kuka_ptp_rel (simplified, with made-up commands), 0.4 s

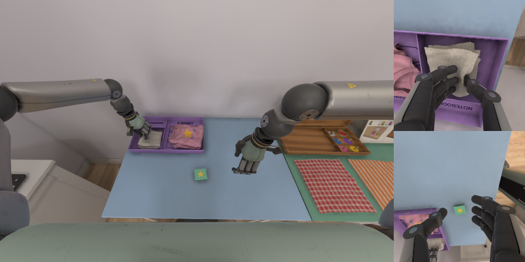R joints 111 53 -109 141 -69 7 -1, 358 -168 965, 0 18 -98, -100 2 0, 47, tips 0 -33 145, 23 32 147, 0 32 146, -23 32 147. L joints 100 43 -124 85 -58 15 42, 579 301 847, 0 -13 -99, 2 99 -13, 5, tips 0 14 148, 23 -13 146, 0 -8 144, -23 -13 146. Torso joints 730. Base. Head 0 52. Camera 130 0 1450, 62 0 -79, 0 -100 0

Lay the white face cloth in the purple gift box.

R: PTP_REL {A1 0.01, A2 -0.01, A3 0.01, A4 0.04, A5 0.00, A6 -0.01, A7 0.05}
R: GRIP(47.4)
L: PTP_REL {A1 -1.20, A2 -0.29, A3 -0.44, A4 -1.27, A5 0.66, A6 -0.60, A7 -0.88}
L: GRIP(0.0)
